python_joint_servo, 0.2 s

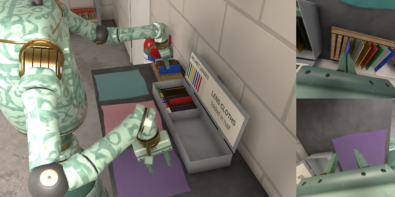R joints -8 63 0 129 85 -103 -23, 351 -381 123, 26 -1 -97, -96 1 -26, 50. L joints 46 28 -34 74 71 -103 49, 583 288 81, 25 -3 -97, 6 100 -1, 2. Torso joints 415. Base. Camera 160 -998 861, 19 78 -59, 97 -24 0
right.servo_j([-0.133, 1.095, 0.005, 2.249, 1.478, -1.796, -0.403])
right.gripper.move(0.050)
left.servo_j([0.809, 0.490, -0.588, 1.289, 1.243, -1.804, 0.851])
left.gripper.move(0.002)
torso.move(0.415)
base.move(0.000, 0.000, 0.000)

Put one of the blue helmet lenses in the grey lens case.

left.servo_j([0.840, 0.490, -0.586, 1.343, 1.303, -1.908, 0.934])
left.gripper.move(0.004)
